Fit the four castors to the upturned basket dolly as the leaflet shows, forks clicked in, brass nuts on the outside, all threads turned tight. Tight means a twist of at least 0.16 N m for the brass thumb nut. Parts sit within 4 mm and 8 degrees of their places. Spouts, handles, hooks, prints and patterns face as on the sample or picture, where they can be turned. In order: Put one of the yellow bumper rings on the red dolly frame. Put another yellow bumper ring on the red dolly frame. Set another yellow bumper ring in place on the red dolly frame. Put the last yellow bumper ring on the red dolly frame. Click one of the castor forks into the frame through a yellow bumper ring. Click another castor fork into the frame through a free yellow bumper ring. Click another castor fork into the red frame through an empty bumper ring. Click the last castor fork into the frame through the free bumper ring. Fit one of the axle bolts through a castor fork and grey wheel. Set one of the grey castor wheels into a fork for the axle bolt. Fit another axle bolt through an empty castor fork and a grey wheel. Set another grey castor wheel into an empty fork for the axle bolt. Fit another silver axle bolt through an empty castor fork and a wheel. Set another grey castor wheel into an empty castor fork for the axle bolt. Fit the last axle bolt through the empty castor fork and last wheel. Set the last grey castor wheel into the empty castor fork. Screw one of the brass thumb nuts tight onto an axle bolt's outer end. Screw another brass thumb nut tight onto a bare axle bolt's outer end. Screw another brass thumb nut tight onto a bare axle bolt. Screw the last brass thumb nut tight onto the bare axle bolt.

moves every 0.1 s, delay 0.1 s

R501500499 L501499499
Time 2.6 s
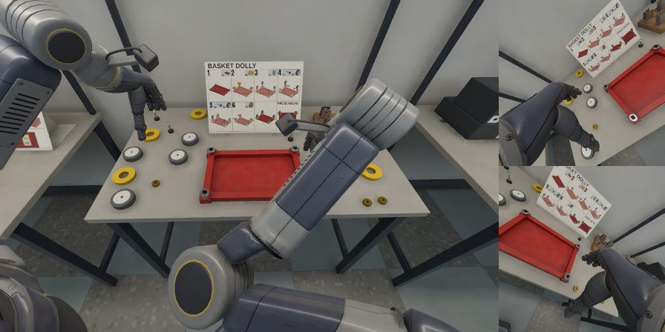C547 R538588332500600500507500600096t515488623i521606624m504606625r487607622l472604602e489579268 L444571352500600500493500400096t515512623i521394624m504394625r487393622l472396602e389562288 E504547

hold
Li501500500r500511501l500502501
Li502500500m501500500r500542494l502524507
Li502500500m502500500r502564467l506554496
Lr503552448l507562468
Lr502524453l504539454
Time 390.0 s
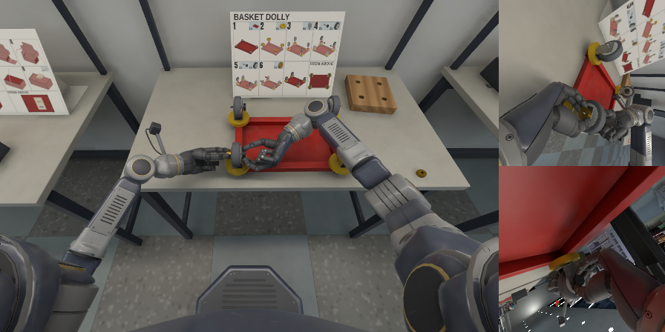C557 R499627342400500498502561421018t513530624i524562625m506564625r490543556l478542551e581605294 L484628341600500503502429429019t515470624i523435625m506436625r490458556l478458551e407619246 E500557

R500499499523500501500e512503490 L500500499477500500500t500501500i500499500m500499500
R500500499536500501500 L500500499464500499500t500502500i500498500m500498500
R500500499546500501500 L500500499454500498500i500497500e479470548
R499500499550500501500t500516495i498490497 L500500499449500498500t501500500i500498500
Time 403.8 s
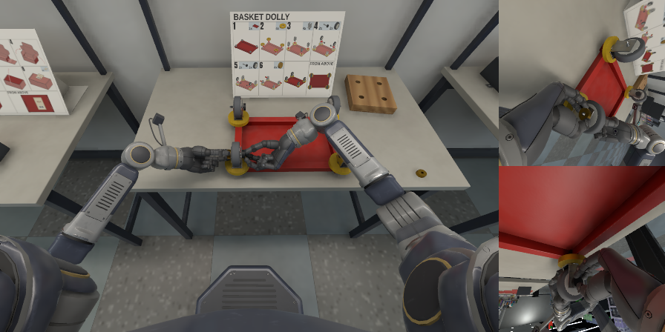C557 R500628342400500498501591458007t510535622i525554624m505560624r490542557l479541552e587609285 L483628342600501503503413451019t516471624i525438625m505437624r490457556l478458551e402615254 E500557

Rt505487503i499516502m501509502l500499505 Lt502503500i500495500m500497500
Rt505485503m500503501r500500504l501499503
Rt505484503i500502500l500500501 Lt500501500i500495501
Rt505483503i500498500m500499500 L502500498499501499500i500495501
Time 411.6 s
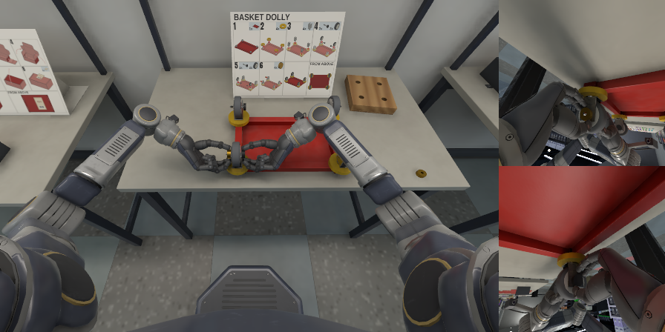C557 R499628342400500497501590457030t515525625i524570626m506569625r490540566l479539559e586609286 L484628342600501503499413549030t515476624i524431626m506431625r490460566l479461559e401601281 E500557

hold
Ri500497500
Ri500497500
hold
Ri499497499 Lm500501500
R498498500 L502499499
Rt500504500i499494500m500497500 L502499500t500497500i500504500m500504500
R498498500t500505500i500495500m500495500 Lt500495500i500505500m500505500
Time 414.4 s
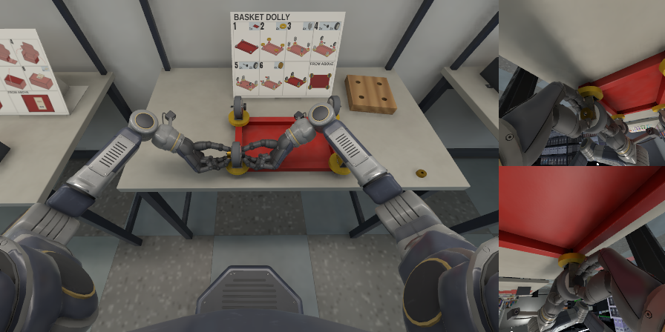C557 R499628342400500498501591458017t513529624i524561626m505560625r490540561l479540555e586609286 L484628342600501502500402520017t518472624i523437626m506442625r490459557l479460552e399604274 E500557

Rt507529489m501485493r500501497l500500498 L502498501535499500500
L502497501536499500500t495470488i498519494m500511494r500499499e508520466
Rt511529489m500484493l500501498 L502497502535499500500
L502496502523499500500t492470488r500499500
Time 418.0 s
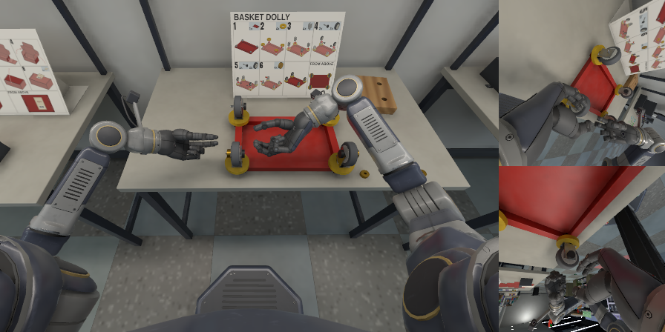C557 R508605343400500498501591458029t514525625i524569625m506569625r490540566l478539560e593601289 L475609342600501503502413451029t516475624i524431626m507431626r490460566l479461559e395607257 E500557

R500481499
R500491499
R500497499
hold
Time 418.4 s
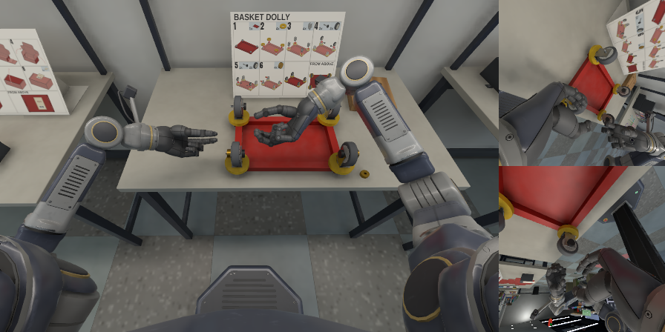C557 R508596343400500498501591458029t515525625i524569625m506569625r490540566l478539560e594598292 L475606342600501503502413451029t516475624i524431626m507431626r490460566l479461559e395607257 E500557

hold
hold
hold
R501500499
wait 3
B502498500
B507493500
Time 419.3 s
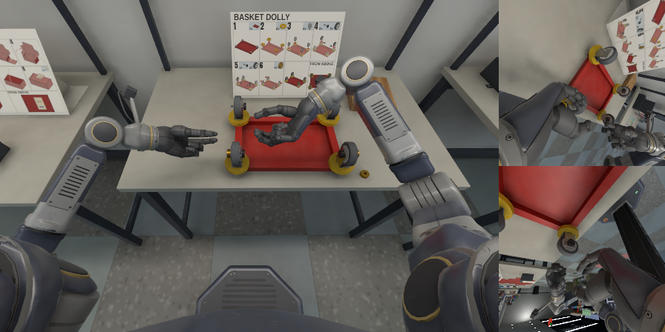C557 R508596343400500498501591458029t515525625i524569625m506569625r490540566l478539560e594598292 L475606342600501503502413450029t516475624i524431626m507431626r490460566l479461559e395607257 E500557

R501500500 B515484500
L503500501 B523475500
B530467500
B536461499
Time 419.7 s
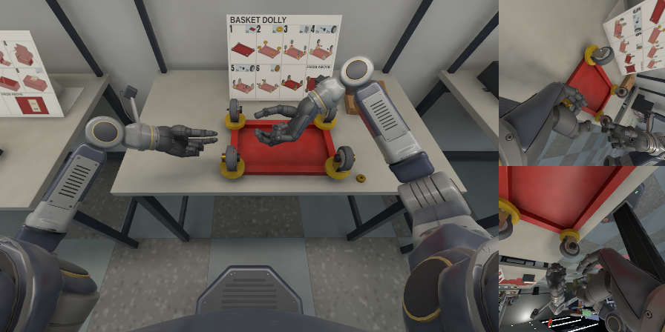C557 R508596343400500498501591458029t514525625i524569625m506569625r490540566l478539560e595598293 L476606343600500503501413450029t516475624i524431626m507431626r490460566l479461559e396607259 E500557

B540457499
B542455499
B543453500
B543454500
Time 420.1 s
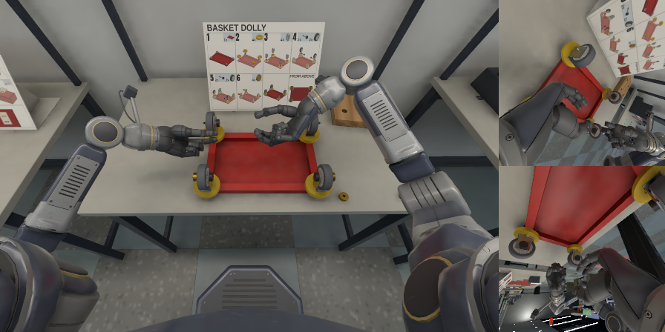C557 R508597343400500498501591458029t514525625i524569625m506569625r490540566l478539560e594598292 L475606342600501503502413451029t516475624i524431626m507431626r490460566l479461559e395607258 E500557

B540456500
B536461499
B531466499
B525473499
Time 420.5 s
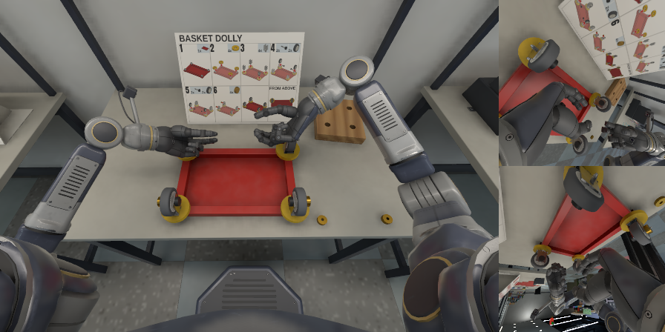C558 R507597342400500498501591458029t515525625i524569625m506569625r490540566l478539560e595598293 L475606341600501503502413451029t516475624i524431626m507431626r490460566l479461559e396607259 E500557

B517481500
B509491500
hold
hold
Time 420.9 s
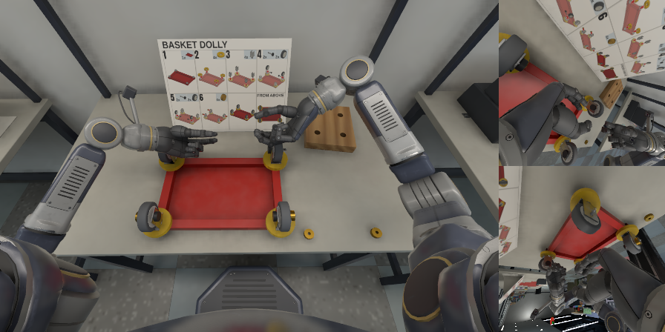C558 R507597342400499498500591458029t515525625i524569625m506569625r490540566l478539560e593598290 L475606341600501503502413451029t516475624i524431626m507431626r490460566l479461559e393607256 E500557

hold
hold
hold
hold
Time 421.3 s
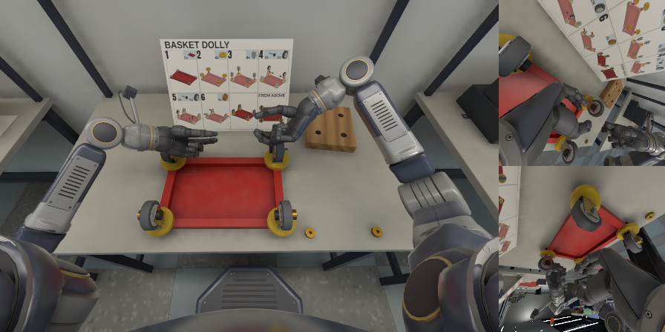C557 R508596343400500498501591458029t514525625i524569625m506569625r490540566l478539560e594598292 L475606342600500503502413450029t516475624i524431626m507431626r490460566l479461559e395607258 E500557

hold
hold
R502499499502499500500 L503499497502501500500t499504500i500496500m500496500
R504498499504498499500 L508498496503503501500t499506500i500495500m500494500
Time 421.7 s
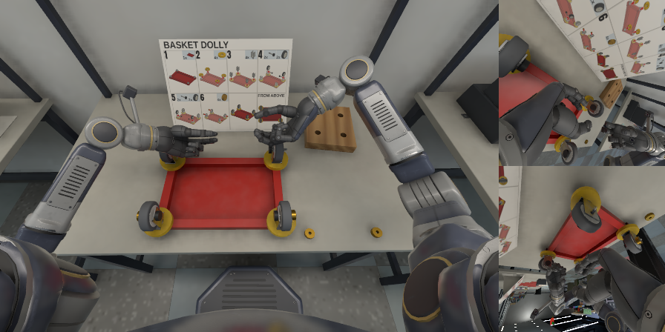C557 R508596343400500498501591458029t514525625i524569625m506569625r490540566l478539560e594598292 L475606342600501503502413450029t516475624i524431626m507431626r490460566l479461559e395607257 E500557

R508496499507496498500 L514496494506506502500
R512494499510494498500 L520494492509509503500
R514493499513493497500 L526493489511511503500t500501500
R516492498515492497500 L529493487512513503500
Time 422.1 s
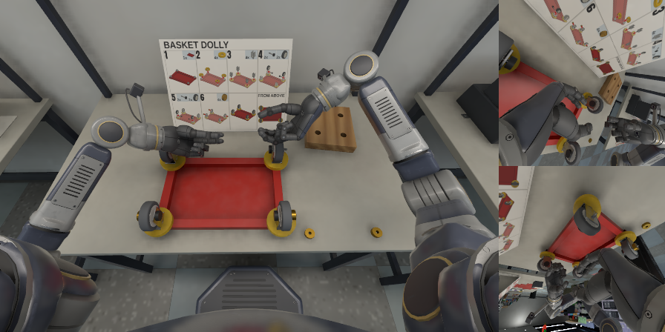C557 R510596342400502493504594465029t514525625i524569625m506569625r490540566l478539560e595596292 L480605340600503496500417445040t515480624i524426626m507426626r490460566l479461559e395607260 E500557

R517491498516492497500 L530492487513513503500e503496518
R517491499516491496500 L530492487513513504500
R517492499516491496500 L530492487513513504500
R517492498515492496500 L530492487513513503500
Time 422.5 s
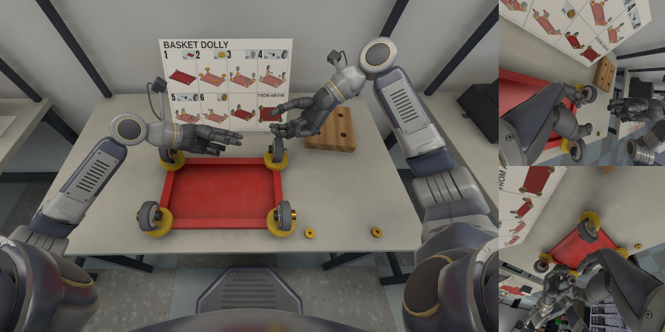C557 R517592342402509483512599488029t514525625i524569625m506569625r490540566l478539560e599592292 L492603334597510478492428431041t515481624i524426626m507425626r490460566l479461559e397605267 E500557

R517493498515492496500 L530492487513513503500
R517493498516491497500 L530492487514513504500e507490525
R517495498516491497500 L530494486514513504500e508489526
R517496498515491496500 L531496486513513503500e511491526
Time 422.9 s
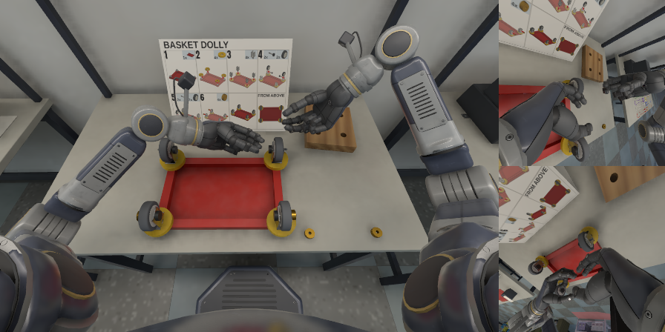C557 R526590341406522472518597517029t515525625i524569625m506569625r490540566l478539560e602589290 L507600328589523460479444420041t515481624i524426626m507425626r490460566l479461559e400603277 E500557

R517497498516492496500e510494493 L531497486512513503500
R517498498516492497500 L530497486513513504500
R517499498516491497500 L531497486513513504500
R517498498515491496500 L531498486513513503500
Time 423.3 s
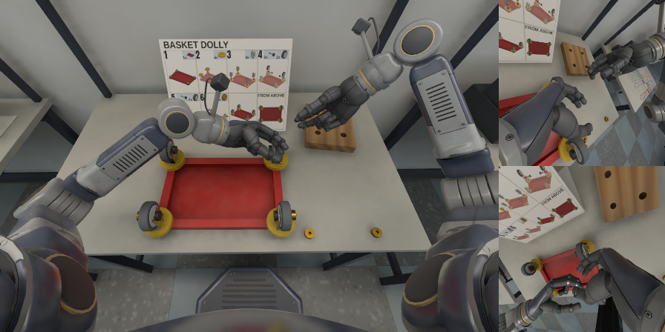C557 R534589341412534467519589542029t515525625i524569625m506569625r490540566l478539560e607588287 L520599321578537449464459416041t515481624i524426626m507425626r490460566l479461559e406598289 E500557

R517498498515492496500 L531498486513512503500
R517498497516492496500 L530498486513512503500
R517498497516491496500 L530498485513513503500e525483524
R517498497516491497500 L531498485513513504500
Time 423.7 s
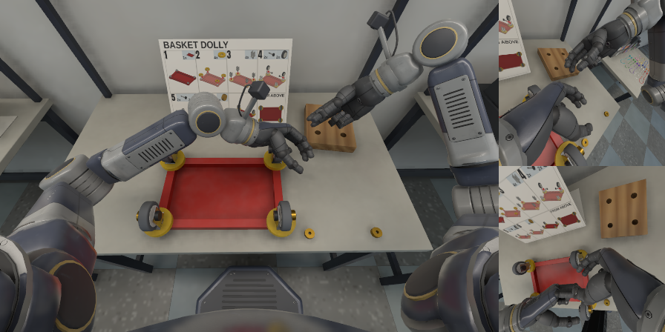C557 R542589340419547466517575564029t515525625i524569625m506569625r490540566l478539560e610588282 L533599315565551444450473418041t515481624i524426626m507425626r490460566l479461559e416593300 E500557

R516500497516492497500 L531498485513513504500
R515503497515492496500 L531498485513513503500
R514505497515491496500 L530500485514513503500
R514506497516491496500e504510483 L529502485513513503500e532483514
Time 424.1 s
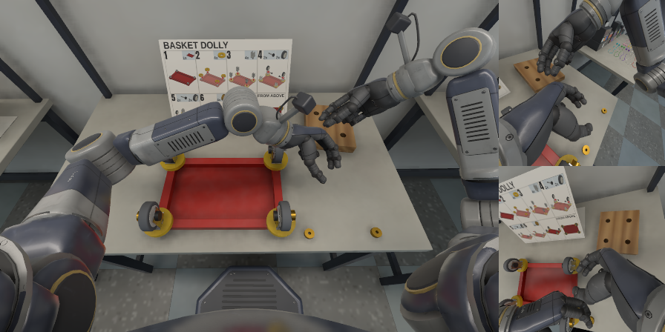C557 R548590339425558468512560580029t515525625i524569625m506569625r490540566l478539560e612591276 L545599310552564443437484424041t515481624i524426626m507425626r490460566l479461559e429586310 E500557

R513508497516491497500e503511482 L527506485513513503500
R513509497516492497500 L525510486513512503500
R513509496516492496500 L524515487513512503500
R513508496516491496500 L523519488513513503500
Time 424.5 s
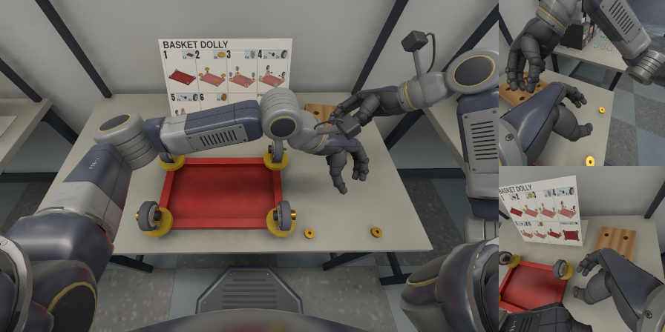C557 R556594339433570474501536593029t515525625i524569625m506569625r490540566l478539560e612596268 L558601304535579449421495438041t515481624i524426626m507425626r490460566l479461559e442579315 E500557

R513508497515491496500 L522521488514513504500
R513509497515492496500 L522521488514513504500
R512508497514493497500 L522521487513513503500e530494498
R510506497512493497500 L522521487513513503500
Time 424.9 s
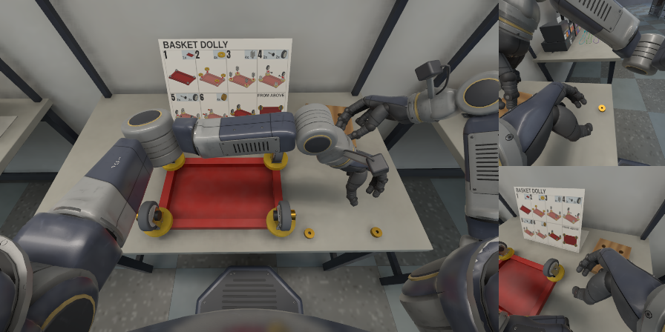C557 R562598338440578484490513599029t515525625i524569625m506569625r490540566l478539560e610603260 L568611299521590461411501455041t515481624i524426626m507425626r490460566l479461559e456578315 E500557

R506504498508495498500 L521521487513513503500
R503503498505497499500 L521521487513513503500
L522522487513513503500
L522522487513512503500
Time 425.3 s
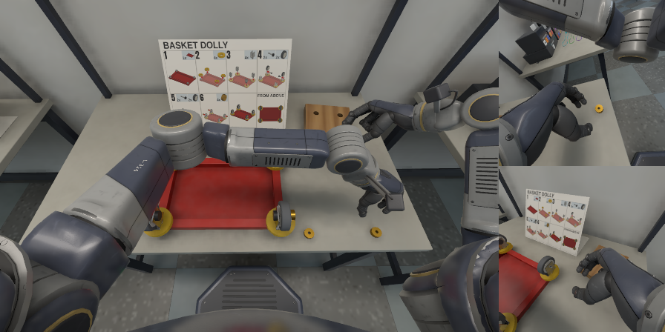C557 R566601338443582490483500599029t515525625i524569625m506569625r490540566l478539560e608607256 L578621295509597476403503475041t515481624i524426626m507425626r490460566l479461559e470576313 E500557

R499499499 L520522488513512503500
L518522489512512503500e528498487
L515522490509509502500e522499488
L510519493507506501500
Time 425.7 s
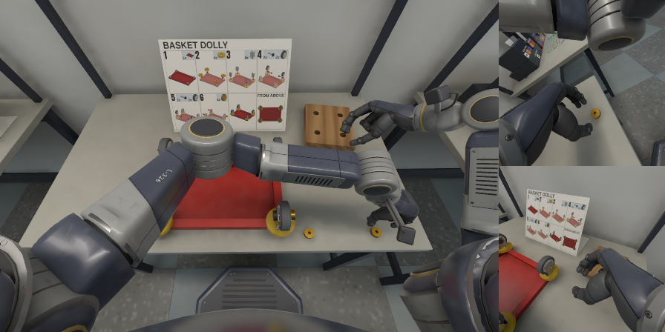C557 R566601338444582490483500598029t515525625i524569625m506569625r490540566l478539560e608607256 L587631290501600494400501494041t515481624i524426626m507425626r490460566l479461559e483576307 E500557

L504515496504503500500
L501509498
L499504499
hold
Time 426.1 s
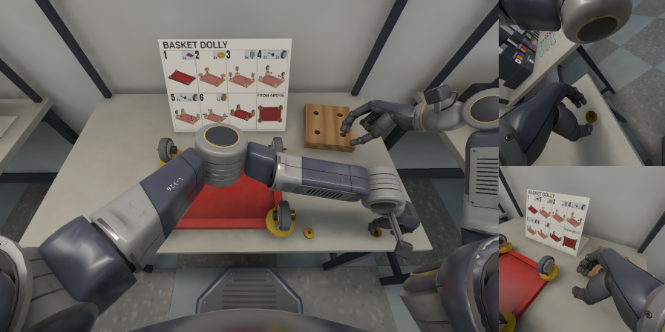C557 R566601338444582490483500599029t515525625i524569625m506569625r490540566l478539560e608607256 L590638289500600500400500500041t515481624i524426626m507425626r490460566l479461559e487577304 E500557

hold
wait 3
R498499499 L498499499
hold
hold
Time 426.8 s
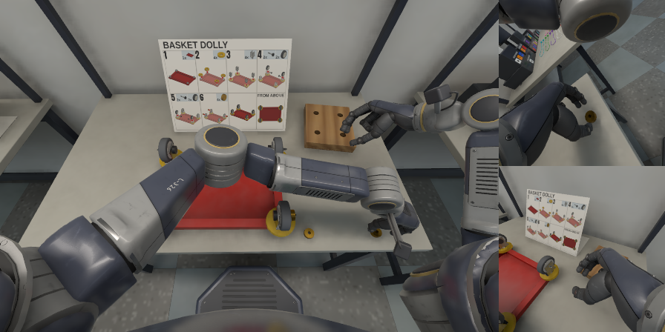C557 R566601338443582490483500599029t515525625i524569625m506569625r490540566l478539560e608607256 L590639289500600500400500500041t515481624i524426626m507425626r490460566l479461559e487577304 E500557

hold
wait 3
L499503499
L499507499
L499510499
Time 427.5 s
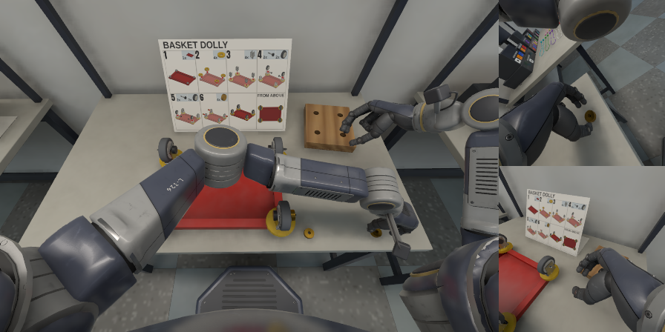C557 R566601338443582490483500599029t515525625i524569625m506569625r490540566l478539560e608607256 L590640289500600500400500500041t515481624i524426626m507425626r490460566l479461559e487578304 E500557

L499512500501501500500
L499511500
L499508499500500500500
L499504499
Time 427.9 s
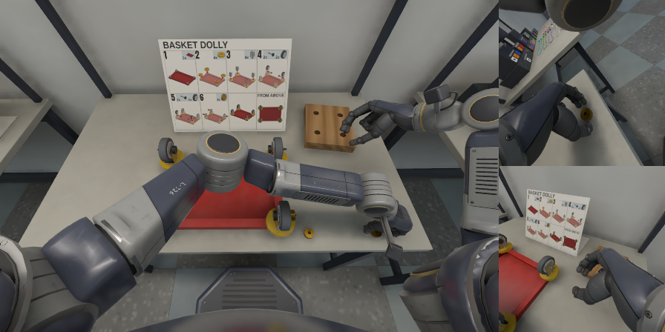C557 R566601338443582490483500599029t515525625i524569625m506569625r490540566l478539560e608607256 L590645289500600500400500500041t515481624i524426626m507425626r490460566l479461559e487580303 E500557

hold
hold
R499499499 Lt500496500i500505500m500505500
Lt500495500i500506500m500506500
Lt500495500i500506500
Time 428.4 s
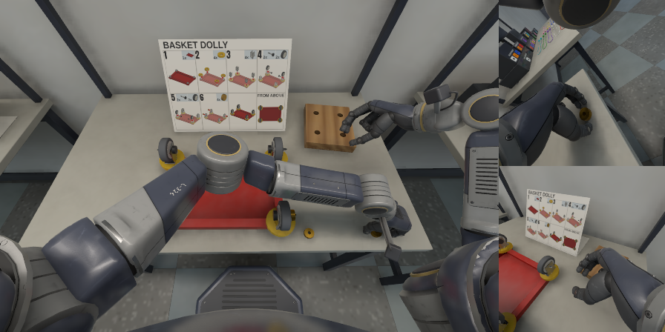C557 R566601338443582490483500599029t515525625i524569625m506569625r490540566l478539560e608607256 L590645289500600500400500500037t515479624i524428626m507428626r490460566l479461559e487581303 E500557

Lt500496500i500506500m500506500
Lt500496500i499507500m500506500
Lt500496500i499507500m500506500
Lt500496500i500507500m500506500
